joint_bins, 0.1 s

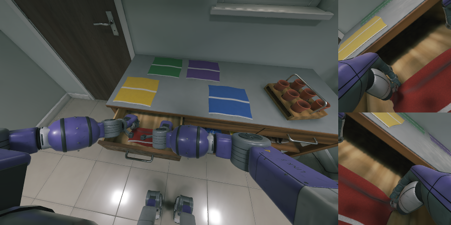R joints 65 8 -97 87 5 -79 97, 408 74 719, 1 0 -100, 100 -4 1, 0, tips 15 45 121, 19 57 125, 4 55 124, -12 52 122. L joints 53 61 -79 103 5 -39 76, 419 254 719, 1 0 -100, -99 10 -1, 0, tips 17 -53 119, 23 -57 125, 4 -53 124, -13 -52 122. Torso joints 463. Base. Head 8 56. Camera 142 10 1339, 55 8 -83, 14 -99 0

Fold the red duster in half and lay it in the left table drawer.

128 126 129 120 128 134 127 0 128 128 128 128 128 128 128 128 128 128 128 128 129 124 128 121 129 131 127 0 128 128 128 128 128 128 128 128 128 128 128 128 128 128 128 128 128 128
